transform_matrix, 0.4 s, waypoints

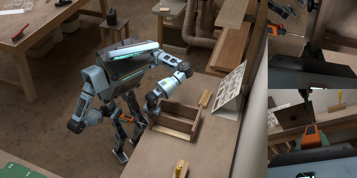R 226 -115 787, 88 48 2, 48 -88 -1, 42. L 399 -15 870, 0 0 -100, 87 50 0, 18. Base. Camera 1375 -778 2312, -62 40 -68, 58 81 -5
right matrix: -0.016 0.477 0.879 0.226 -0.022 -0.879 0.477 -0.115 1.000 -0.011 0.024 0.787; gripper: 0.042
left matrix: -0.500 0.866 0.002 0.399 0.866 0.500 -0.003 -0.015 -0.004 0.000 -1.000 0.870; gripper: 0.018
base: 0.000 0.000 0.000

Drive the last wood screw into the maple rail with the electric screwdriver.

right matrix: -0.013 0.476 0.879 0.228 -0.021 -0.879 0.476 -0.113 1.000 -0.013 0.021 0.788; gripper: 0.032
left matrix: -0.500 0.866 0.008 0.399 0.866 0.500 0.001 -0.015 -0.003 0.007 -1.000 0.871; gripper: 0.000
